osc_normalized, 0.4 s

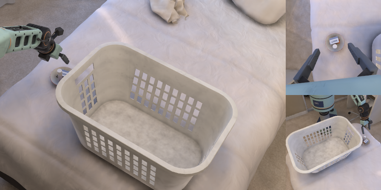R 496 653 171, 25 36 -90, 82 -58 0, 80. Camera 477 -511 1423, 20 58 -79, 97 -22 8

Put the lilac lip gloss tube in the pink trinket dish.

done
